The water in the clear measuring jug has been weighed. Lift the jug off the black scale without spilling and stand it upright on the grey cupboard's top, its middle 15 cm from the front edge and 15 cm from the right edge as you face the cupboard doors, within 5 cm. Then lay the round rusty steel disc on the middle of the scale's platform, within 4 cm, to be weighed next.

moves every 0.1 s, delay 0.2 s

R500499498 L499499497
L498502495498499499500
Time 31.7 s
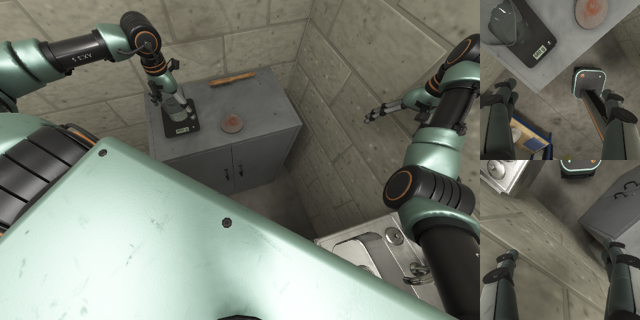C564 R622618341500600500411500546126t500425646i512574647m488574647e588585274 L444618359500600500589500454126t500575645i512426647m488426647e382554308

L496507493495496498500
L494513489490492496500
L493519485485489494500
L492522483482486492500
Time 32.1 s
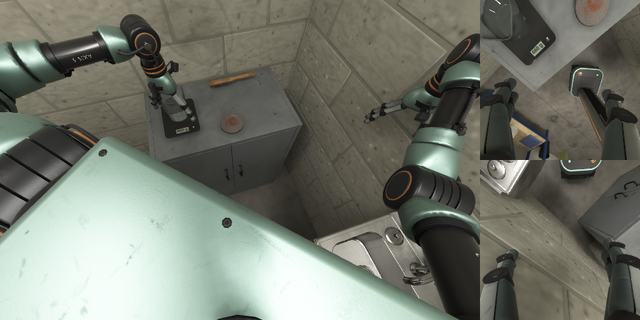C564 R622618341500600500411500546126t500425646i512574647m488574647e588585274 L443622357504600492591493460126t500575645i512426647m488426647e382554308

L491523482481484491500
L491520483482483492500
L492519484482481492500
L493517486483481492500
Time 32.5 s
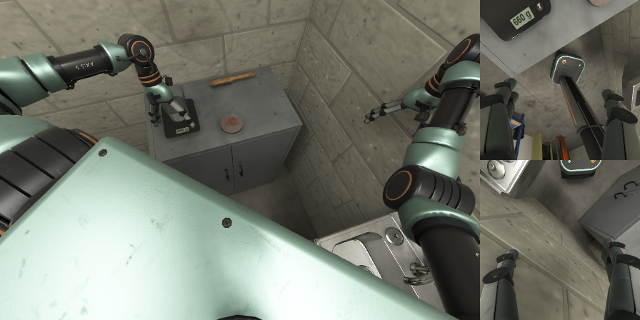C564 R622618341500600500411500546126t500425646i512574647m488574647e588585274 L440632350520593468596474486126t500575645i512426647m488426647e382559306

L493515488484480492500
L492514490485479491500
L491513493486479492500
L490512496487479493500
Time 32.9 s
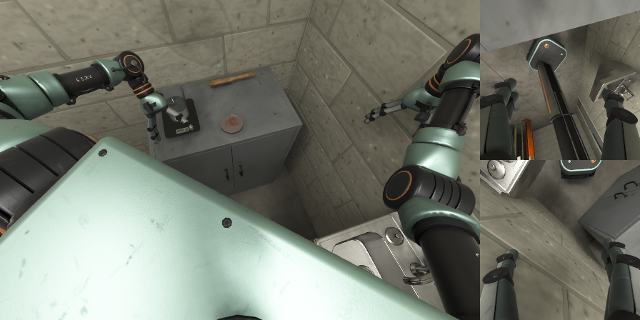C564 R622618341500600500411500546126t500425646i512574647m488574647e588585274 L437640345546577456589462527126t500575645i512426647m488426647e381564303

L489512498487477493500
L488511501488477493500
L487510503490477493500
L484510504490476494500
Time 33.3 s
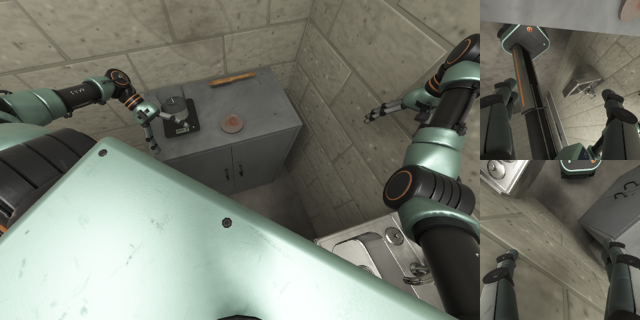C564 R622618341500600500411500546126t500425646i512574647m488574647e588585274 L433644346565565461572461557126t500575645i512426647m488426647e381569299

L482510506491475494500
L480510508492475494500
L478509510492474495500
L477508510492475495500
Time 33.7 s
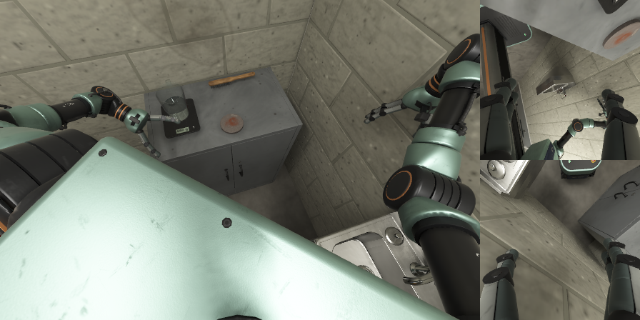C564 R623618341500600500411500546126t500425646i512574647m488574647e588585274 L426649350582553480542465584126t500575645i512426647m488426647e380573295

L475509511493475495500
L473509512494474495500
L472508512494474495500
L471507513494474494500
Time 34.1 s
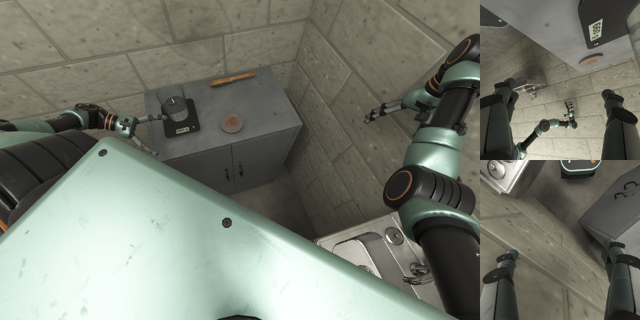C564 R623618342500600500411500546126t500425646i512574647m488574647e588585274 L415653356589546507506473596126t500575645i512426647m488426647e380577291

L472506513495474493500
L473505514496474492500
L475504514495475491500
L480503516495476490500
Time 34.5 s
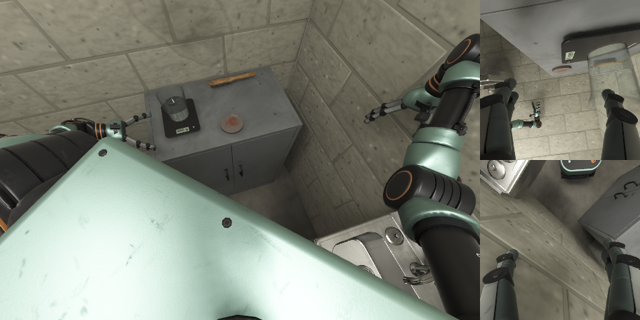C564 R623618342500600500411500546126t500425646i512574647m488574647e588585274 L403656363584538538466483593126t500575645i512426647m488426647e381581287

L485502518496478489500
L491501516497482489500
L496500512498487491500
L500499506499493495500
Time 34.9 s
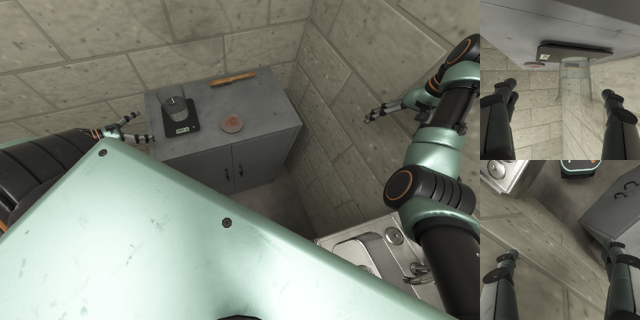C564 R623618342500600500411500546126t500425646i512574647m488574647e588585274 L395657371574529561437497578126t500575645i512426647m488426647e383587285

hold
L501498499
hold
L500498499
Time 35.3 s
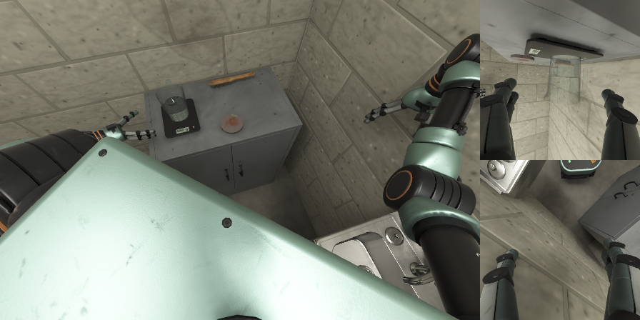C564 R623618342500600500411500546126t500425646i512574647m488574647e588585274 L395657373571526565432500574126t500575645i512426647m488426647e384588284

hold
L502498500
L508499505501498500500
L516499513501496500500
L526500522500494500500
L533500530500492500500
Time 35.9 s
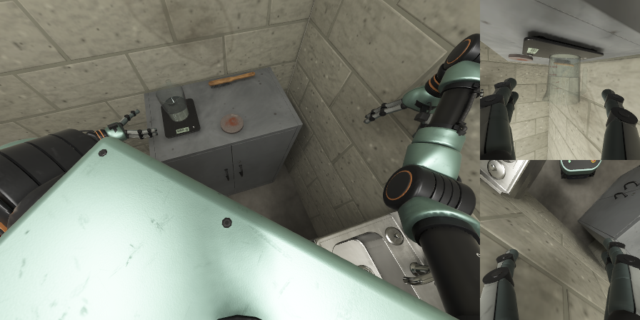C564 R623618342500600500411500546126t500425646i512574647m488574647e588585274 L398658376569526567430500572126t500575645i512426647m488426647e384589284

L536500534500491500500
L537501535500491500500
L533502533500494500500
L528502530500497500500
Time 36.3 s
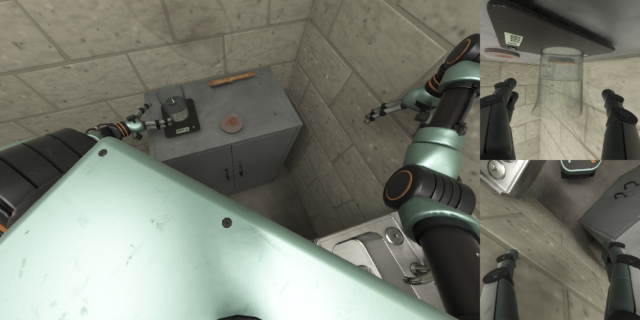C564 R623618342500600500411500546126t500425646i512574647m488574647e588585274 L412658391561526575422500563126t500575645i512426647m488426647e388593286

L521502524
L514501516
L507500507
hold
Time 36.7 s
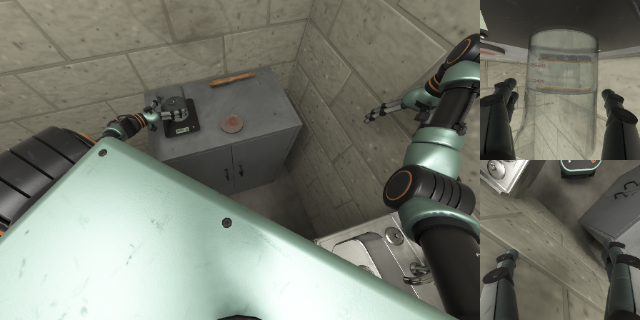C564 R622618341500600500411500546126t500425646i512574647m488574647e588585274 L422660402559525577421500561126t500575645i512426647m488426647e396600291

hold
hold
hold
hold
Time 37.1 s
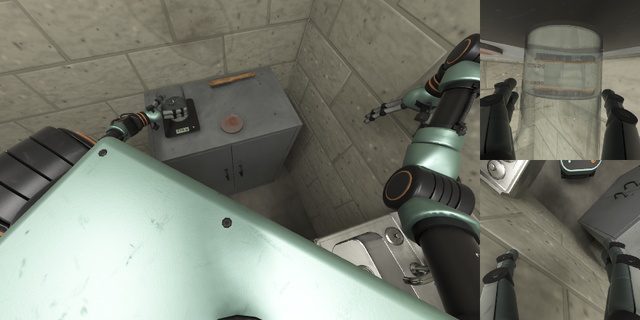C564 R622618341500600500411500546126t500425646i512574647m488574647e588585274 L422660403559526577421500561126t500575645i512426647m488426647e397601292

L501497498
L501496497
L500497497
hold
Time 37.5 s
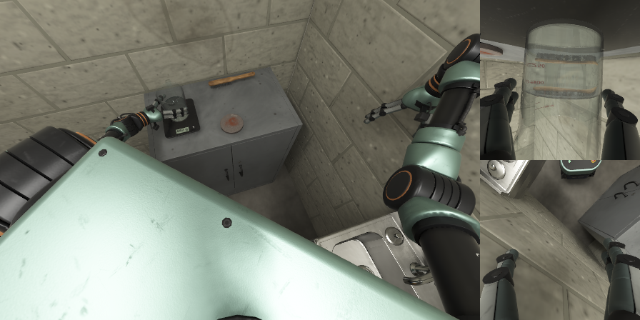C564 R622618341500600500411500546126t500425646i512574647m488574647e588585274 L422660403559526577421500561126t500575645i512426647m488426647e396600291

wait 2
Lt500492500i500509500m500509500
Lt500488500i500512500m500512500
Lt500489500i500511500m500511500
Lt500491499i500511499m500511499
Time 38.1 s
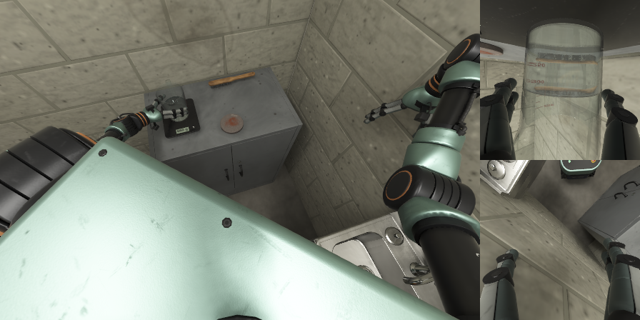C564 R622618341500600500411500546126t500425646i512574647m488574647e588585274 L422660402559526577421500561122t500571646i512431647m488431647e396600291

Lt500497500i500502500m500502500
Lt500495502i500504501m500505501
Lt500480505i500514503m500515503
Lt500466503i500525502m500526502
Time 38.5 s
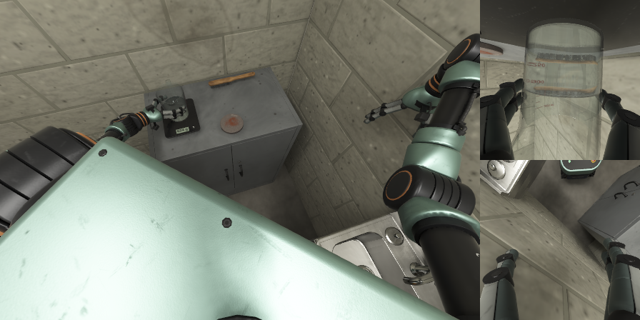C564 R622618341500600500411500546126t500425646i512574647m488574647e588585274 L422660402559526577421500561107t500564645i512440647m488439646e396600291

Li500525501m500526501
Lt500464499i500529500m500530500
hold
Lm500531500
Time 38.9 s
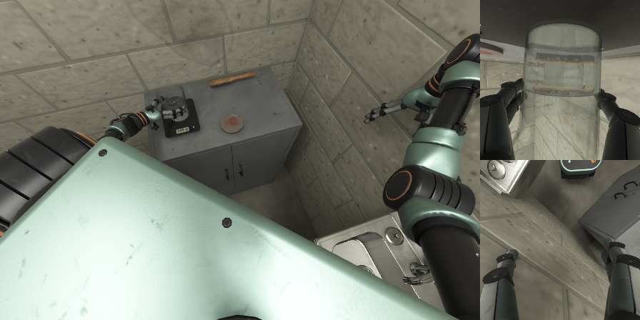C564 R623618342500600500411500546126t500425646i512574647m488574647e588585274 L422660402559526577421500561104t500562647i512441648m488440647e396600291

Lt500465499
L502494499
L504486499
L515478500
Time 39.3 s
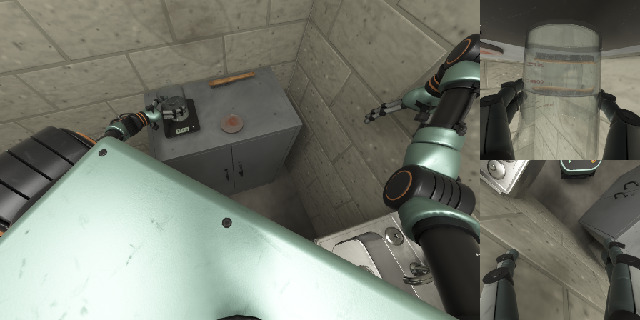C564 R622618341500600500411500546126t500425646i512574647m488574647e588585274 L422659402559526577421500561103t500561646i512441647m488440647e396600291

R501499497 L532475501
L545478501501501500500
L553487502501502500500
L556494503500502500500
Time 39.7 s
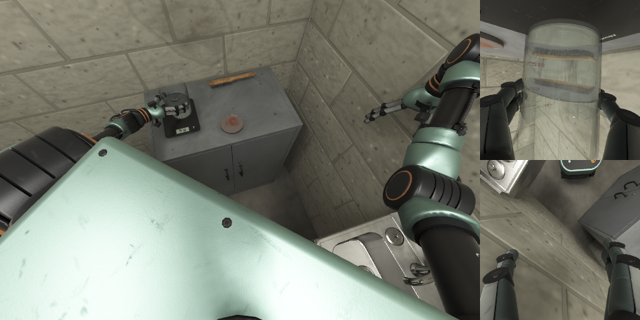C564 R623618341500600500411500546126t500425646i512574647m488574647e589585274 L434652403559526576421500561103t500561646i512441647m488440647e393597289

L555497504500502500500
L553497504500502500500
L552497503500502500500
L551496502501502500500
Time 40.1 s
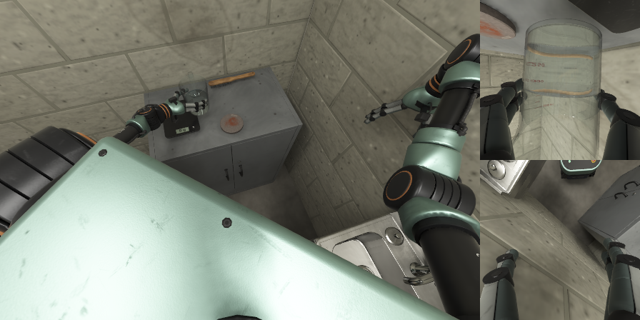C564 R623618341500600500411500546126t500425646i512574647m488574647e588585273 L457651406561526575422500563103t500561646i512441647m488440647e403607289

L554496502501502500500
L555497503500502500500
L555497503
L555498503500502500500
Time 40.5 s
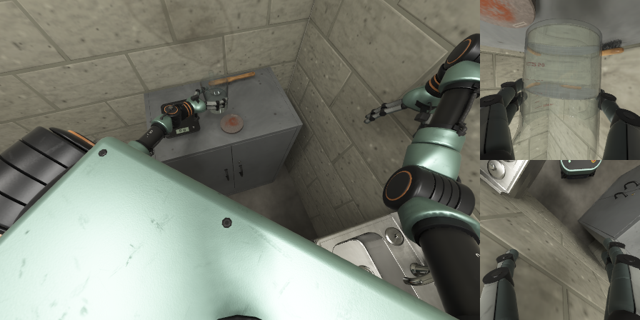C564 R623618341500600500411500546126t500425646i512574647m488574647e588585273 L477651408563525574424500565103t500561646i512441647m488440647e419616292

L556497503
L555497504500502501500
L556497503
L555497503501502500500
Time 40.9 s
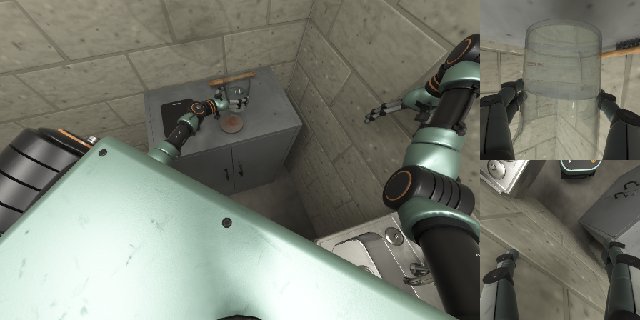C564 R622618341500600500411500546126t500425646i512574647m488574647e588585273 L500651410564526572425501566103t500561646i512441647m488440647e438620295

L553499503
L544506502500501500500
L531515501
L517521499500501500500
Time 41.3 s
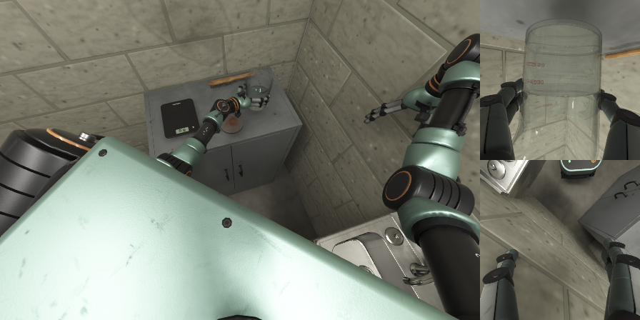C564 R622618341500600500411500546126t500425646i512574647m488574647e587585273 L526653413566526571427500568103t500561646i512441647m488440647e456619300

L507521499
L502518498
L499512498
L499505498
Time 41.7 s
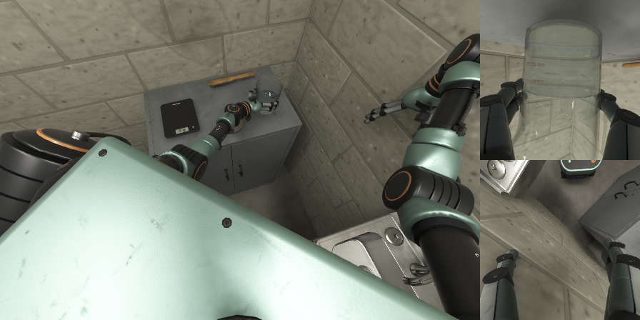C564 R622618341500600500411500546126t500425646i512574647m488574647e587585273 L531663414567526570427500569103t500561646i512441647m488440647e463615305

L499500498
hold
hold
L499502497t500474501i500522501m500523501
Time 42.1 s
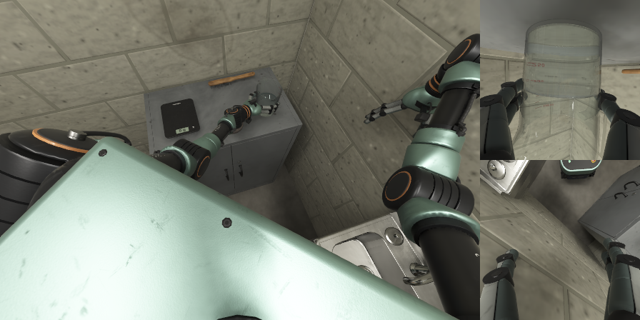C564 R622618341500600500411500546126t500425646i512574647m488574647e588585274 L531664414567525570427500569103t500561646i512442647m488440647e464614307

Lt500491501i500507501m500508501
L499502497t500501500i500499500m500499500
Lt500501500i500497500m500497500
Lt500502500i500496500m500496500
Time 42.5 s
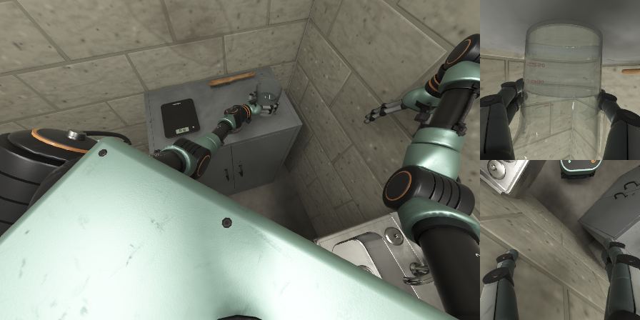C564 R622618341500600500411500546126t500425646i512574647m488574647e588585274 L531664415567525570428500569105t500563646i512442648m488440647e464613308

Lt500502500i500496500m500496500
Lt500508501i500489500m500489500
Lt500507501i500489500
Lt500507499i500492499
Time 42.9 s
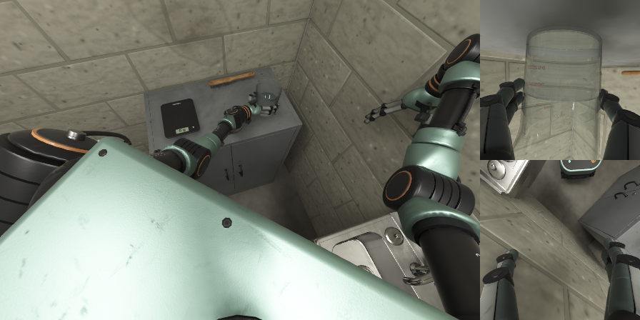C564 R622618341500600500411500546126t500425646i512574647m488574647e587585274 L531665414567526570428500569113t500567646i512437648m488436647e464614307

L499498498t500503499i500497499
L497497495
L493496491m500499500
L486493485
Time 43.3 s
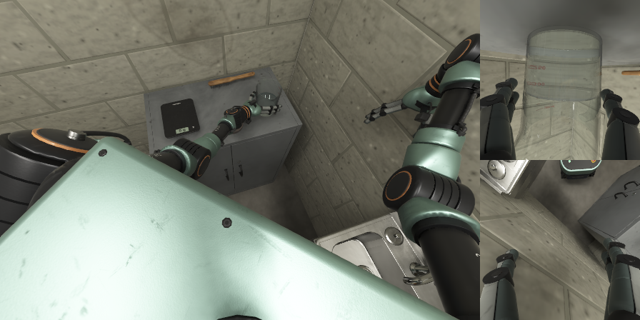C564 R622618341500600500411500546126t500425646i512574647m488574647e587585274 L531665414567526570428500569126t500574645i512427647m488427647e463614306

L479490479
L473489472500500500500
L470488469499501501500
L471490474498504505500
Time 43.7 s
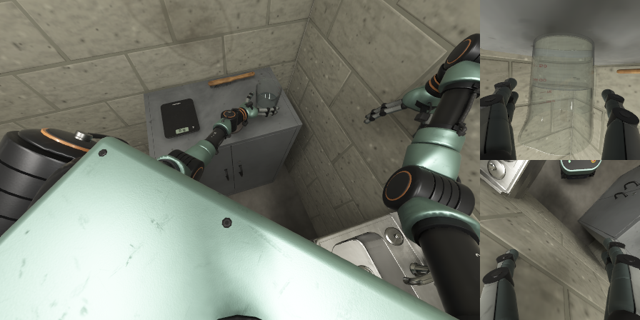C564 R622618341500600500411500546126t500425646i512574647m488574647e587585274 L524663407566526570428500569126t500575645i512426647m488426647e454621295

L475492482496507510500
L477496489493510515500
L479499494491512518500
L480500497491513520500
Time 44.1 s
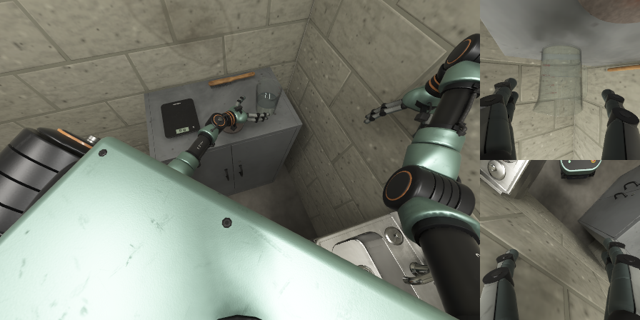C564 R622618342500600500411500546126t500425646i512574647m488574647e588585274 L513660397568537564433496574126t500575645i512426647m488426647e441623289

L480499497491513520500
L480499496491513520500
L481499496491514520500
L481500496491514520500
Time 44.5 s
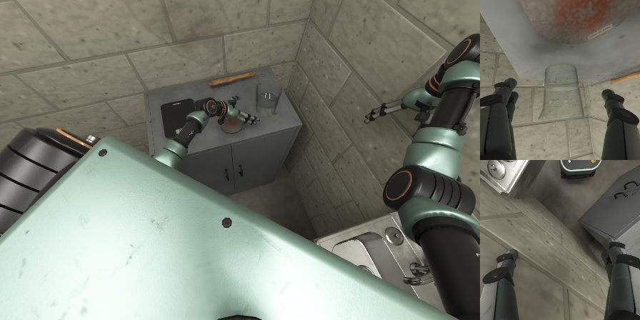C564 R622618341500600500411500546126t500425646i512574647m488574647e588585274 L504661395563563544450489586126t500575645i512426647m488426647e435619297

L482500496491513520500
L481499496491513521500
L482499495491513520500
L483500495491512520500
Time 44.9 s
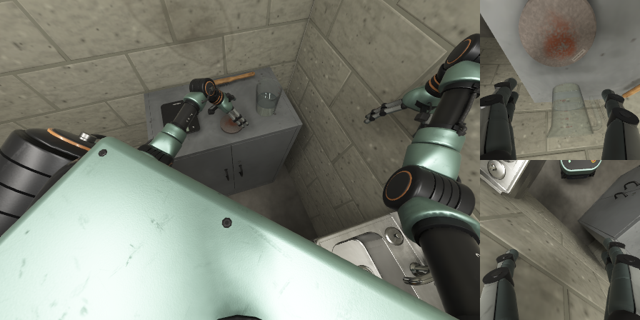C564 R622618341500600500411500546126t500425646i512574647m488574647e588585274 L495662394548585523472490595126t500575645i512426647m488426647e439615307

L484500495491512518500
L487500495493509514500
L491499497496506510500
L495499498
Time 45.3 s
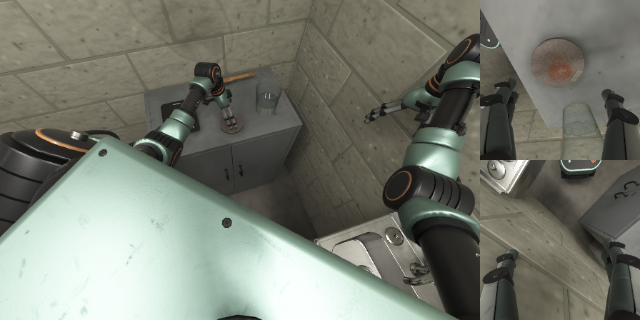C564 R622618341500600500411500546126t500425646i512574647m488574647e587585274 L487662392526597504491498600126t500575645i512426647m488426647e446610314

hold
L499499498500500501500
hold
hold
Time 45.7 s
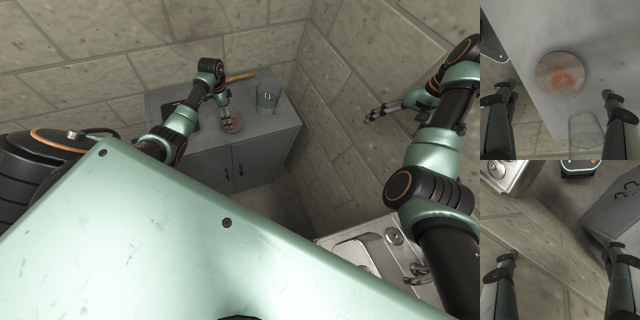C564 R622618341500600500411500546126t500425646i512574647m488574647e588585274 L485663391519598501495500600126t500575645i512426647m488426647e447610315

L501505499
L502512499
L503521499
L503526499
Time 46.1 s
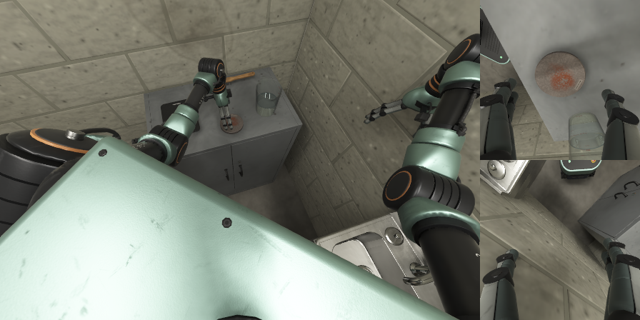C564 R622618341500600500411500546126t500425646i512574647m488574647e588585274 L486665391519598501495500600126t500575645i512426647m488426647e448610315

L504528498
L504523498
L503517499
L502511499
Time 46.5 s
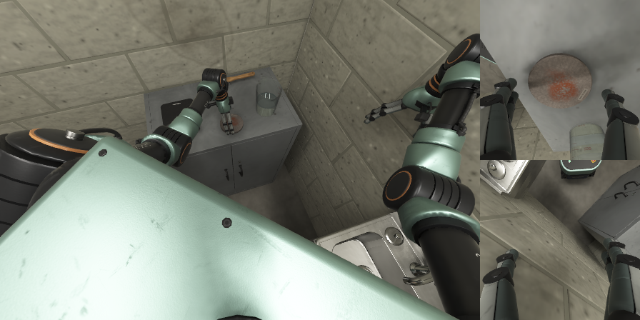C564 R622618341500600500411500546126t500425646i512574647m488574647e588585274 L487676391519598500495500600126t500575645i512426647m488426647e452610315

hold
L500500498
hold
hold
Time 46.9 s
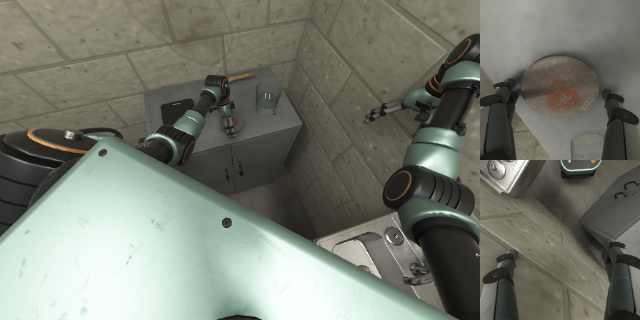C564 R622618341500600500411500546126t500425646i512574647m488574647e588585274 L488680391519598501495500600126t500575645i512426646m488426647e453609316

Lt500491500i500509500m500509499
Lt500487500i500513500m500512499
Lt500488500i500513500m500510499
Lt500491500i500514501m500511500
Lt500503500i500515501m500512500
Lt500505500i500516501m500500501
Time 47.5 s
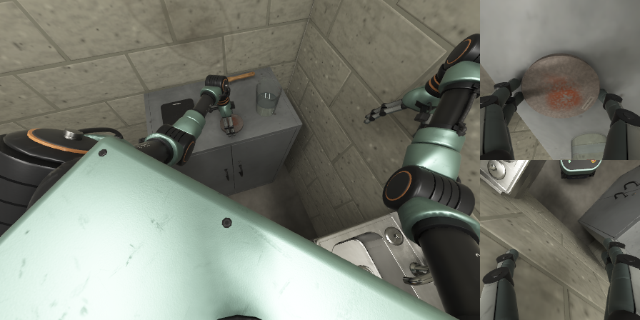C564 R622618341500600500411500546126t500425646i512574647m488574647e588585274 L488680391519598500495500600113t500565645i512434645m488437646e453609316

Lt500489503i500511503m500509502
Lt500472503i500520503m500519502
Lt500461502i500529503m500529501
Lt500464501i500531501m500530500
